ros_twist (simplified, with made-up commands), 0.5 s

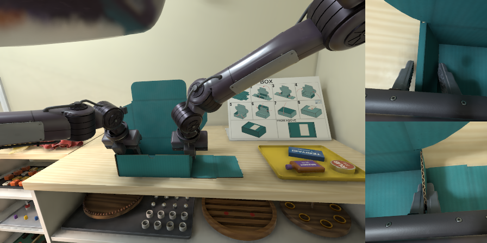R 500 -99 24, 57 1 -82, 2 -100 0, 2. L 484 119 32, 54 1 -84, 1 -100 -1, 41. Base. Camera -59 -157 304, 95 14 -26, 13 -99 -5

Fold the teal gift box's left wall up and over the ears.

right_twist: {linear: {x: 0.000, y: 0.001, z: 0.000}, angular: {x: 0.00, y: 0.00, z: 0.00}}
right_gripper: {position: 0.000}
left_twist: {linear: {x: 0.001, y: 0.002, z: 0.002}, angular: {x: 0.00, y: 0.00, z: -0.01}}
left_gripper: {position: 0.028}
cmd_vel: {linear: {x: 0.000, y: 0.000}, angular: {z: 0.000}}
